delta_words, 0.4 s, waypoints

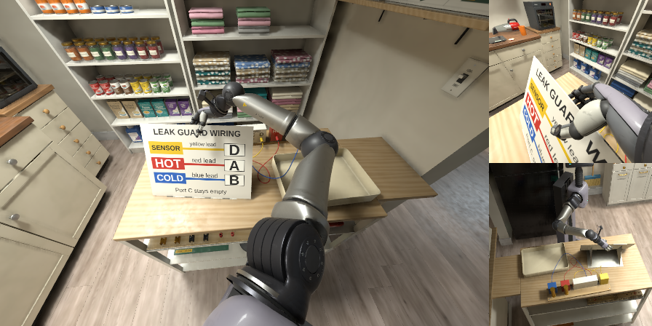R -182 372 482, -53 71 -47, -49 20 85, 56, tips 12 7 104, 18 78 105, 3 72 105, -10 73 102. Base. Head -58 49. Camera 1472, 0 75 66, 100 0 0

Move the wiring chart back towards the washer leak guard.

R right 2 up 4 away 3 close 2t500500500i500494500m500500500r500500500 B500500500
